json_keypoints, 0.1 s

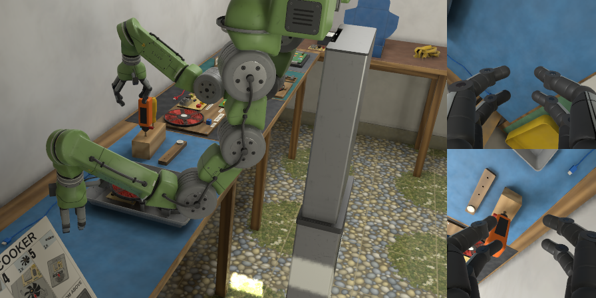R 609 -258 261, 13 -20 -97, 78 62 -3, 57, tips 18 -38 147, 18 35 147, -18 36 146, -18 -35 147. L 476 308 160, 20 -21 -96, -61 74 -29, 30, tips 19 23 147, 18 -23 147, -18 -23 146, -18 23 147. Base. Camera -193 1188 925, 27 -85 -46, -94 -33 6
{"right": {"points": [594.1, -234.8, 377.4, 579.0, -282.5, 261.6, 639.4, -234.2, 259.7], "thumb": [18.4, -38.3, 146.7], "index": [18.4, 35.1, 146.5], "middle": [-18.4, 35.6, 146.3], "ring": [-18.4, -35.2, 146.5]}, "left": {"points": [451.5, 333.0, 275.1, 460.4, 326.5, 153.0, 490.9, 289.7, 167.4], "thumb": [18.7, 23.3, 146.7], "index": [18.4, -22.6, 146.5], "middle": [-18.4, -22.5, 146.2], "ring": [-18.4, 22.7, 146.6]}, "base": [0.0, 0.0, 0.000]}

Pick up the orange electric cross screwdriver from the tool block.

{"right": {"points": [599.1, -259.3, 376.7, 572.3, -308.3, 262.8, 648.0, -276.1, 260.9], "thumb": [18.4, -39.2, 146.7], "index": [18.4, 39.2, 146.5], "middle": [-18.4, 39.1, 146.3], "ring": [-18.4, -39.4, 146.6]}, "left": {"points": [451.4, 333.0, 274.8, 460.4, 326.4, 152.7, 490.7, 289.8, 167.1], "thumb": [18.7, 22.5, 146.7], "index": [18.4, -22.2, 146.5], "middle": [-18.4, -22.2, 146.2], "ring": [-18.4, 22.2, 146.7]}}
